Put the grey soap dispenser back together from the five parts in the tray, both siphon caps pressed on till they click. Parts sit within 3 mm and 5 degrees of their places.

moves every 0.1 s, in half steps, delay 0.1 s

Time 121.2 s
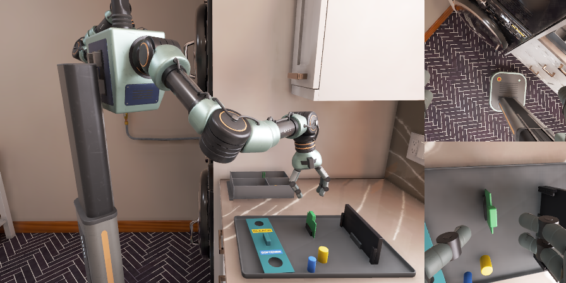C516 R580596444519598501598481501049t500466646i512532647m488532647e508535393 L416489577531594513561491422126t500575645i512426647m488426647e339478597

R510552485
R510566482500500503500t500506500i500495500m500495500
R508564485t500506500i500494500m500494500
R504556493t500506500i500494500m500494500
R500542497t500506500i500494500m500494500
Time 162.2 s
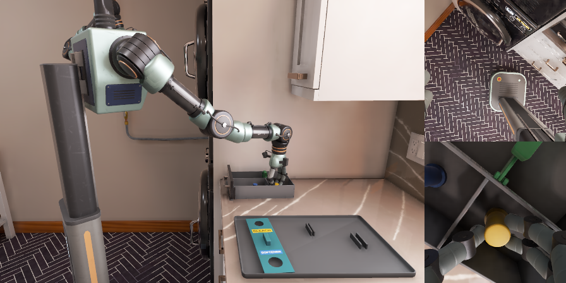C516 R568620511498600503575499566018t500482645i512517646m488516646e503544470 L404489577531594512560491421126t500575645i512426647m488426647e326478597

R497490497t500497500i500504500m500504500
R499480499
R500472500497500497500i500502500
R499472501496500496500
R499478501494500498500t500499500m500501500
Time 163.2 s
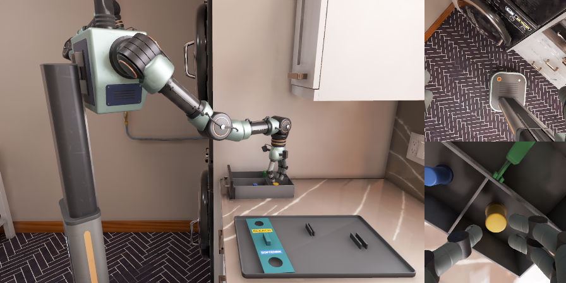C516 R568613511500600500575500566026t500478646i512522647m488521646e501546470 L404489577531594512560491421126t500575645i512426647m488426647e326478597

R499502499t500505500i500495500m500495500
R500504500
R500504500t500505500
R499504499t500505500i500495500m500495500
R499504499t500505500i500495500m500495500
R499504499t500505500i500495500m500495500
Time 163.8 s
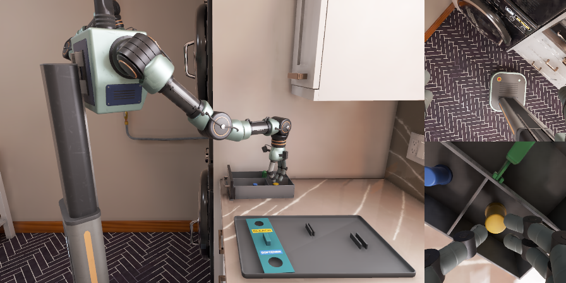C516 R568614511500600500575500566014t500484646i512516647m488515647e502546470 L404489577531594512560491421126t500575645i512426647m488426647e326478597

Rt500505500i500495500m500495500
R499504499t500505500i500495500m500495500
Rt500505500i500495500m500495500
R499504499t500505500i500495500m500495500
Rt500504500i500495500m500495500
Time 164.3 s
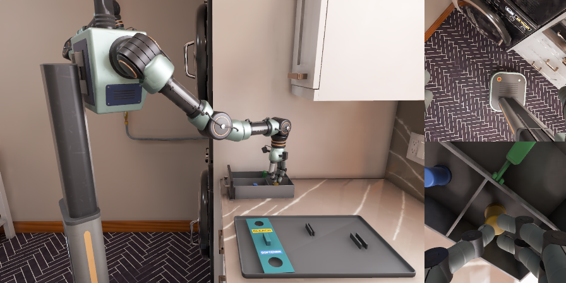C516 R568614512500600500575500566000t500492646i512509647m488508647e502545470 L404489577531594512560491421126t500575645i512426647m488426647e326478597

R498504496t500504499i500497499m500497499
R500504497t500513493i500490495m500490495
R499506499t500523487i500482491m500482491
R499514499t500525484i500480489m500480489
R497524497t500517490i500487493m500486493
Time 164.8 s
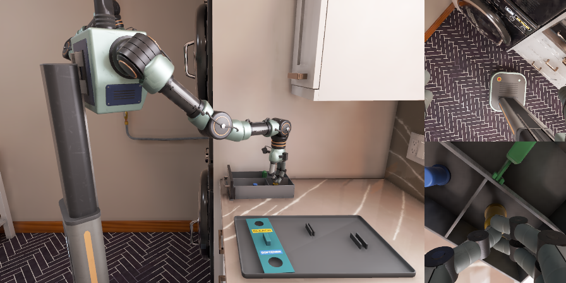C516 R568615512500600500575500566000t500499643i512503645m488503645e502545470 L404489577531594512560491421126t500575645i512426647m488426647e326478597

R499532499t500509495i500493497m500492497
R497542497t500518489i500486493m500485493
R497542497t500524483i500481489m500481489
Rt500524484
hold
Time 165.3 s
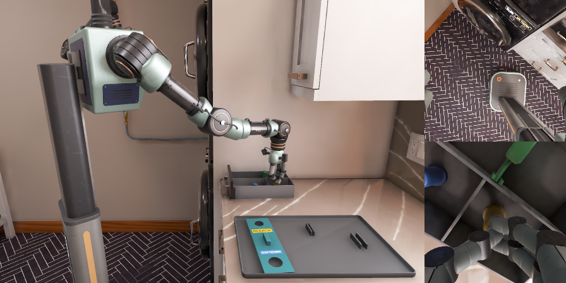C516 R569617512501600501575498566000t500500642i512501644m488501644e503543471 L402488576531594513560490421126t500575645i512426647m488426647e327478597

R494540495t500521486i500483491m500483491
hold
hold
R493520493
R494500495
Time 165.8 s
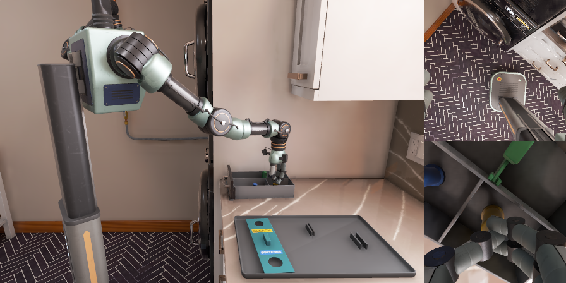C516 R569617512501600501575499566000t500502641i512500643m488499643e503543471 L402489576531594512560490421126t500575645i512426647m488426647e326478597

R494482495
R490468496
R459468495
R422482495
R402498496500498500500
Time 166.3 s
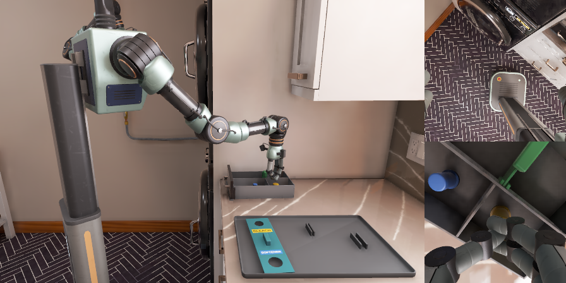C516 R564612511500600500575500566000t500501642i512500644m488500644e499549469 L404489577531594512560491421126t500575645i512426647m488426647e326478597

R401508497
R423518496
R461524495t500517489i500487493m500487493
R491528498t500511493i500492496m500492496
R500530500t500505497i500497499m500497499
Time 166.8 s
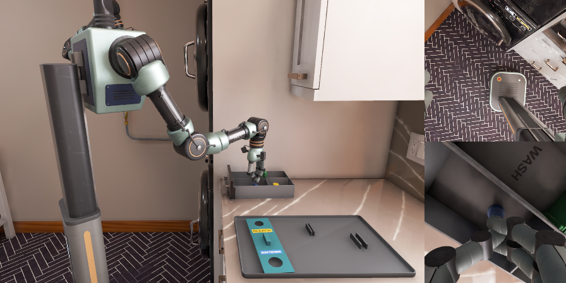C516 R546615511500600500574500567000t500501642i512500644m488500644e482561464 L403489577531594512560491421126t500575645i512426647m488426647e326478597

R501530499t500499500i500502501m500501501
R499536499t500501500i500501501
R498542496t500512493i500492496m500492496
R498542496t500522486i500484491m500485491
Rt500523485i500483491m500483491
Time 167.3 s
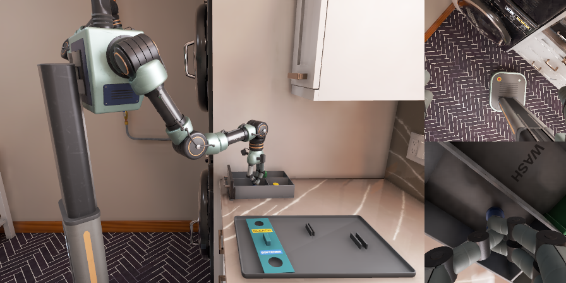C516 R546617511501600501574498567000t500500642i512500643m488500643e482561464 L402488576531594512560490421126t500575645i512426647m488426647e327478597

R498540496m500484491
hold
R497528495t500517490i500488494m500488494
R497508495t500500498i500503500m500503500
R498490493t500479504i500520503m500519503
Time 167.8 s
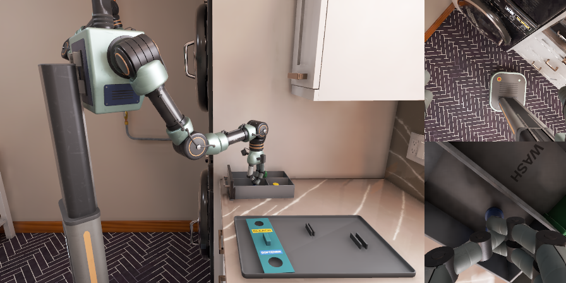C516 R546617511501600501574499567000t500501641i512500643m488499643e482561464 L403489576531594512560491421126t500575645i512426647m488426647e326478597

R498476490500502500500t500474504i500522503m500526503
R500466476504506490500t500475505i500521504m500524504
R497466452507510480500t500485502i500514502m500515502
R497474422514514469500t500493501i500508501
R498486400519518458500
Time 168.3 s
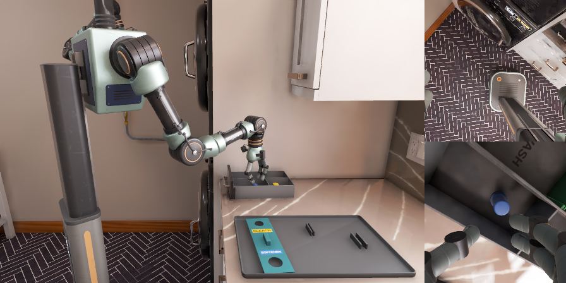C516 R546610504510599504577490563033t500474645i512524647m488525647e478564459 L404489577531594512560491421126t500575645i512426647m488426647e326478597

R498496385519520455500
R494500377517522456500
R493502376512522465500
R491506372506524478500
R493508373498526496500
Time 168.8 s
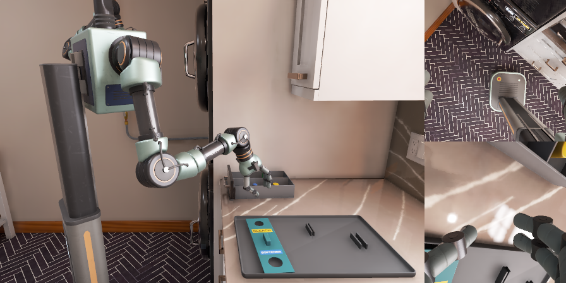C516 R546609474545588511577455544037t500472646i512527647m488526647e462566418 L403488576531594512560491421126t500575645i512426647m488426647e326478597

R494510377492528515500
R493510376488532529500
R491510374484536542500
R490510382482536548500
R492510394486534546500
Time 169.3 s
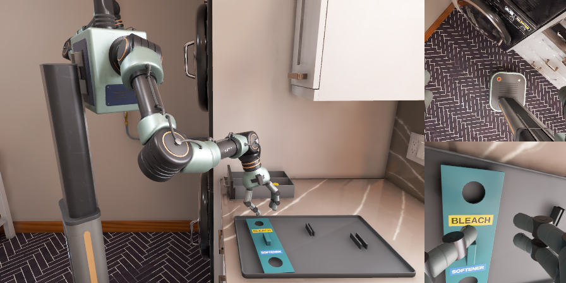C516 R543611441526596492594477523037t500472646i512527647m488526647e474545388 L404488576531594512560491421126t500575645i512426647m488426647e326478597

R494512422489526536500
R494514452493516523500
R495512479496506510500
R497506492
hold
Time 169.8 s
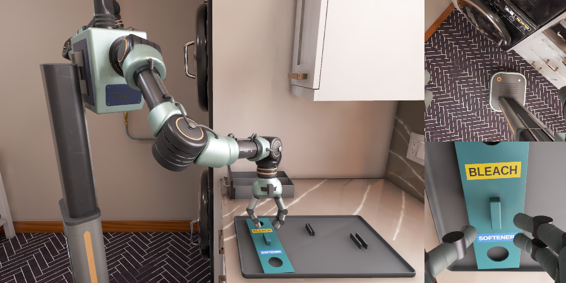C516 R542613426501598483600500508037t500472646i512527647m488526647e483537386 L404489576531594512560491421126t500575645i512426647m488426647e326478597

R500502500500500500500
hold
R499510499t500506500i500495500m500495500
R499522499
R499534499i500495500m500495500
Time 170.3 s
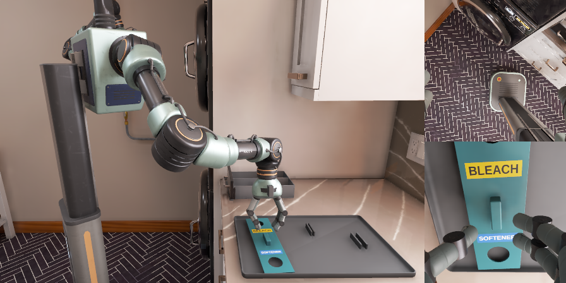C516 R542615426501598483600500508033t500475646i512525647m488525647e483538386 L404489576531594512560491421126t500575645i512426647m488426647e326478597

R500542497t500506500i500494500m500495500
R498540496t500505500i500495500m500495500
R498532496t500506500i500495500m500495500
R500520497t500506500i500494500m500495500
R500510500t500505500i500494500m500495500
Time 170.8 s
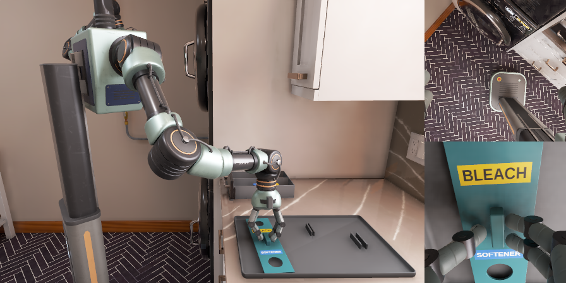C516 R541623425501598483600500508017t500483646i512517647m488517647e479545390 L404489576531594512560491421126t500575645i512426647m488426647e326478597

Rt500505500i500495500m500495500
Rt500501500i500495500m500495500
Rt500504498i500497499m500497499
Rt500510495i500493497m500493497
Rt500517492i500489495m500489495
R497496500t500518491i500487494m500487494
R499480501500502500500t500517492i500487495
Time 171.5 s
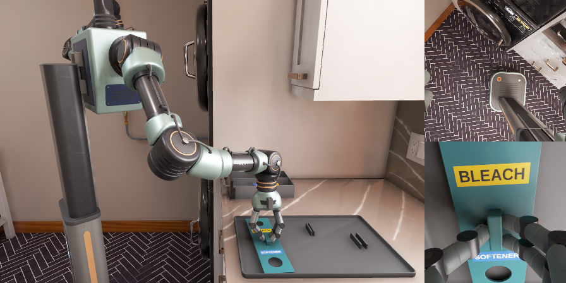C516 R542624425502598483600500508009t500487645i512513646m488513647e479545391 L404489576531594512560491421126t500575645i512426647m488426647e326478597

R507466517500510500500
R514458539503522500500t500514494i500489496m500490496
R523458571503536500500t500512495i500491497m500491497
R531464597503548500500t500514494i500489496m500490496
R535470614506556500500t500516493i500488495m500488495
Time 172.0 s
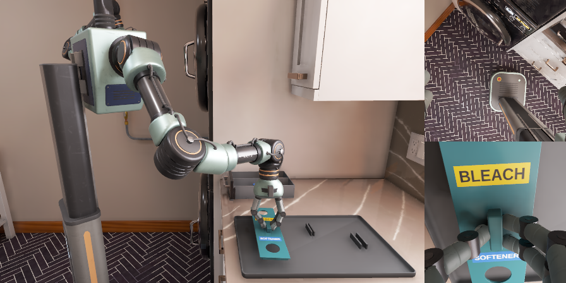C516 R544615433499599484600500493009t500487645i512513646m488513646e482547395 L404488576531594512560491421126t500575645i512426647m488426647e326478597

R537472621506558500500i500487495m500487495
R537472621503560500500
R534474621503560500500
R531476624503560500500
R530478623501558501500
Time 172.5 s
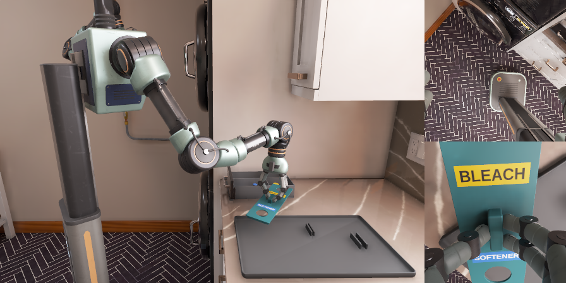C516 R554608465492599490582501443008t500488645i512513646m488513647e491558429 L404489577531594512560491421126t500575645i512426647m488426647e326478597

R527482623499556501500
R522484626499558501500
R510486627499558501500
R497488626499558501500
R489494621497556503500
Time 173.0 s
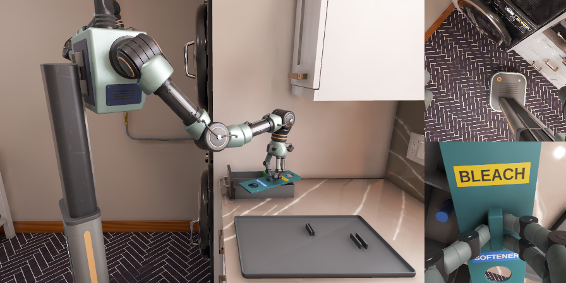C516 R560603498486599495543502410008t500488645i512513646m488513647e500551460 L404489577531594512560491421126t500575645i512426647m488426647e326478597

R481502606497550503500
R480506576499538501500
R484510545500524500500
R493510517500512500500
R497506503
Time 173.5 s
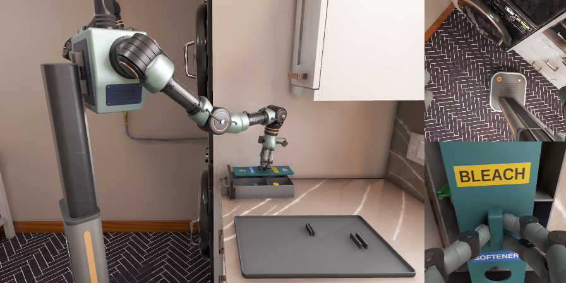C516 R556603522483598499506500400008t500488645i512513646m488513647e501542477 L404489577531594512560491421126t500575645i512426647m488426647e326478597

hold
R499500499
hold
hold
R497506476503502500500
R493510456506500500500
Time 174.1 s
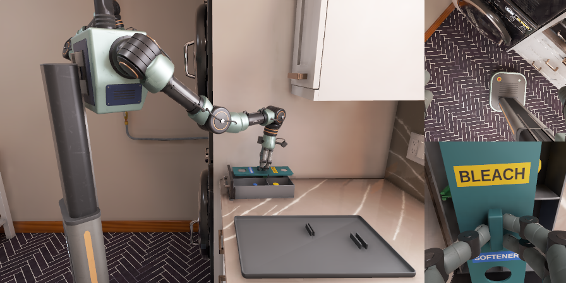C516 R555604523482598499504500400008t500488645i512513646m488513647e501542478 L404489577531594512560491421126t500575645i512426647m488426647e326478597

R491514447507500498500
R491512450507500498500
R494514462
R497512479503500500500
R497514492
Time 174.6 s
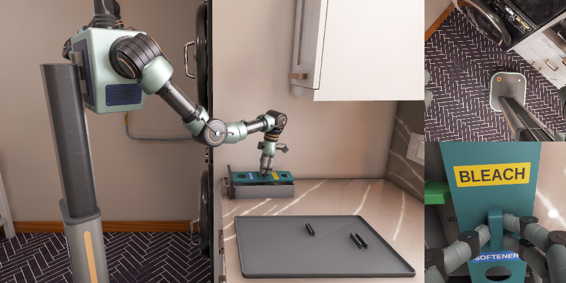C516 R554607512483599504504505400008t500488645i512513646m488513647e497551467 L404489576531594512560491421126t500575645i512426647m488426647e326478597

R496514496
R496514496
R498512493
R498510496494500500500
R499508501490500499500
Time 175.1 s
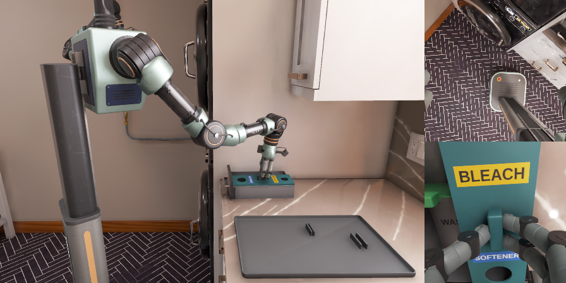C516 R554610511484599505504505400008t500488645i512513646m488513647e496552465 L404489577531594512560491421126t500575645i512426647m488426647e326478597

R499508504489500501500
R500508506490500499500
R500504503493500499500
R500502500
hold
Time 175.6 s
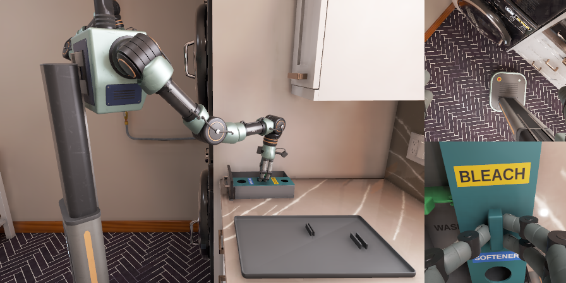C516 R554612511484599496504497400008t500488645i512513646m488513647e497549470 L404489577531594512560491421126t500575645i512426647m488426647e326478597

hold
R499504499t500512495i500490496m500490496
Rt500504499i500497499m500496499
Rt500499500i500501500m500501500
R499500499t500498500i500502500m500502500
R499486499t500497500i500503500m500503500
R498470496503500497500t500496500i500504500m500504500
R491454489508500488500t500487500i500511500m500511500
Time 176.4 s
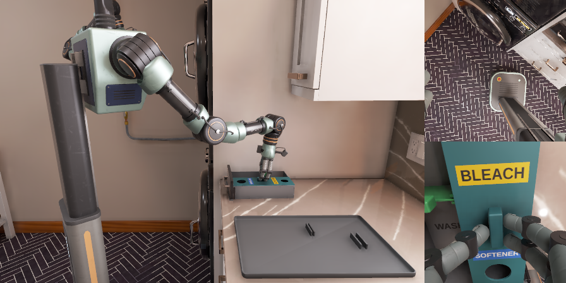C516 R554610512484599496504497400014t500485645i512516647m488516647e497549470 L404489577531594512560491421126t500575645i512426647m488426647e326478597

R481448483512500481500t500480500i500519500m500519500
R469448478517500475500t500475500i500524500m500524500
R466452475521500470500
R462456474522500469500
R465458477521500470500
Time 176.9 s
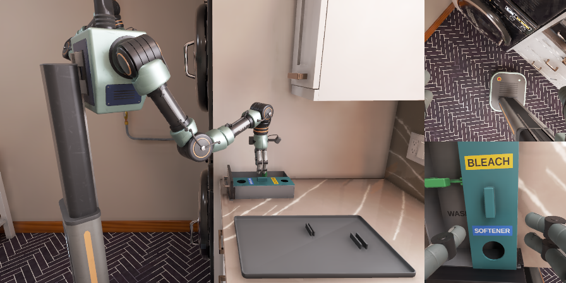C516 R548597507505599510504510401064t500459646i512540647m488540647e485561459 L404489577531594512560491421126t500575645i512426647m488426647e326478597

R470464479517500475500t500498500
R482480487509500484500
hold
R500502500
hold
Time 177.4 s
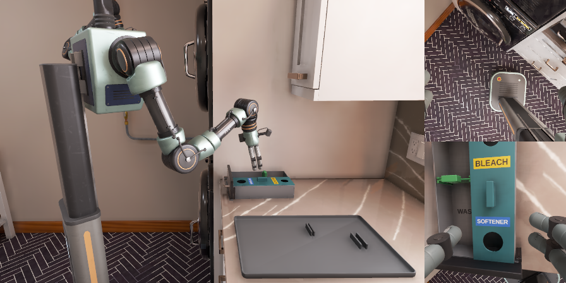C516 R543591504520596520507519402069t500456646i512543647m488542647e474567448 L403489576531594512560491421126t500575645i512426647m488426647e326478597

hold
hold
hold
hold
hold
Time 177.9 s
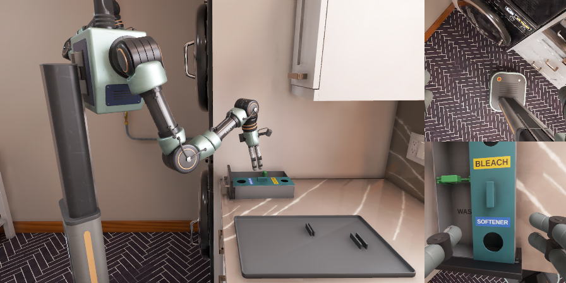C516 R544591504520596520507519402069t500456646i512543647m488542647e475567448 L404489577531594512560491421126t500575645i512426647m488426647e326478597

hold
hold
hold
hold
hold
